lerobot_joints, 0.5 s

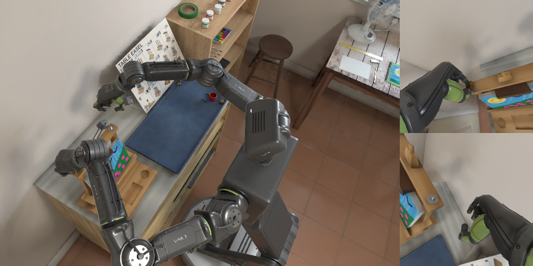R joints 106 3 -85 55 88 -69 19, 609 72 310, 0 0 -100, 82 57 0, 17, tips 17 24 107, 17 70 108, 6 44 74, -10 40 66, -21 39 60. L joints 129 57 -105 94 83 -83 53, 532 335 350, 1 -1 -100, -95 -31 -1, 2, tips 16 -35 124, 16 -59 126, 7 -45 62, -10 -43 56, -22 -42 51. Torso joints 421. Base. Camera 46 554 1276, 19 -51 -84, -87 -49 10
{"right_j1.pos": 106.4, "right_j2.pos": 3.3, "right_j3.pos": -84.9, "right_j4.pos": 54.6, "right_j5.pos": 88.3, "right_j6.pos": -69.2, "right_j7.pos": 19.4, "right_grip.pos": 18, "right_thumb_x.pos": 16.9, "right_thumb_y.pos": 24.3, "right_thumb_z.pos": 106.5, "right_index_x.pos": 17.0, "right_index_y.pos": 69.8, "right_index_z.pos": 107.9, "right_middle_x.pos": 6.3, "right_middle_y.pos": 43.5, "right_middle_z.pos": 74.2, "right_ring_x.pos": -10.0, "right_ring_y.pos": 40.2, "right_ring_z.pos": 65.9, "right_little_x.pos": -21.0, "right_little_y.pos": 39.2, "right_little_z.pos": 59.6, "left_j1.pos": 129.3, "left_j2.pos": 56.8, "left_j3.pos": -105.2, "left_j4.pos": 94.2, "left_j5.pos": 82.5, "left_j6.pos": -83.3, "left_j7.pos": 53.2, "left_grip.pos": 2, "left_thumb_x.pos": 15.9, "left_thumb_y.pos": -34.8, "left_thumb_z.pos": 123.9, "left_index_x.pos": 16.3, "left_index_y.pos": -58.5, "left_index_z.pos": 125.6, "left_middle_x.pos": 6.8, "left_middle_y.pos": -45.2, "left_middle_z.pos": 62.2, "left_ring_x.pos": -10.0, "left_ring_y.pos": -43.3, "left_ring_z.pos": 55.6, "left_little_x.pos": -22.0, "left_little_y.pos": -42.0, "left_little_z.pos": 51.0, "t1.pos": 421.3, "forward.pos": 0.0, "left.pos": 0.0, "turn_left.pos": 0.0}

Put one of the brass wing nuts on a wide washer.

{"right_j1.pos": 106.4, "right_j2.pos": 3.3, "right_j3.pos": -84.8, "right_j4.pos": 54.7, "right_j5.pos": 88.3, "right_j6.pos": -69.2, "right_j7.pos": 19.4, "right_grip.pos": 18, "right_thumb_x.pos": 16.8, "right_thumb_y.pos": 24.1, "right_thumb_z.pos": 106.6, "right_index_x.pos": 16.9, "right_index_y.pos": 69.1, "right_index_z.pos": 108.2, "right_middle_x.pos": 6.3, "right_middle_y.pos": 43.6, "right_middle_z.pos": 73.6, "right_ring_x.pos": -10.1, "right_ring_y.pos": 40.3, "right_ring_z.pos": 65.3, "right_little_x.pos": -20.7, "right_little_y.pos": 39.3, "right_little_z.pos": 59.8, "left_j1.pos": 120.5, "left_j2.pos": 59.7, "left_j3.pos": -96.1, "left_j4.pos": 79.6, "left_j5.pos": 108.8, "left_j6.pos": -76.4, "left_j7.pos": -9.0, "left_grip.pos": 0, "left_thumb_x.pos": 15.7, "left_thumb_y.pos": -46.0, "left_thumb_z.pos": 119.9, "left_index_x.pos": 17.8, "left_index_y.pos": -46.3, "left_index_z.pos": 121.6, "left_middle_x.pos": 6.8, "left_middle_y.pos": -45.2, "left_middle_z.pos": 62.1, "left_ring_x.pos": -10.3, "left_ring_y.pos": -42.7, "left_ring_z.pos": 55.8, "left_little_x.pos": -21.7, "left_little_y.pos": -42.1, "left_little_z.pos": 51.1, "t1.pos": 421.2, "forward.pos": 0.0, "left.pos": -0.2, "turn_left.pos": 0.0}
